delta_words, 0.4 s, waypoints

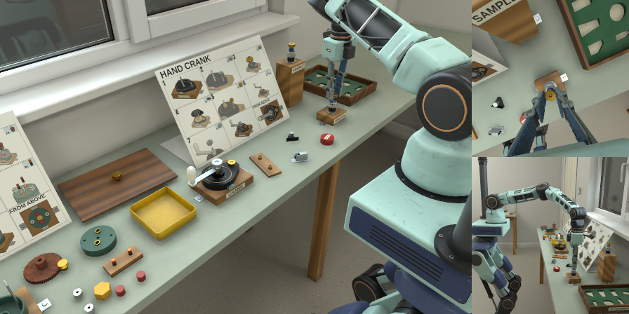R 313 574 1166, 1 100 -1, 83 0 55, 24. Camera 1418, -2 58 81, 100 3 0

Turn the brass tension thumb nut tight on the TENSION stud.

R right 1 up 2 ccw 16 open 15
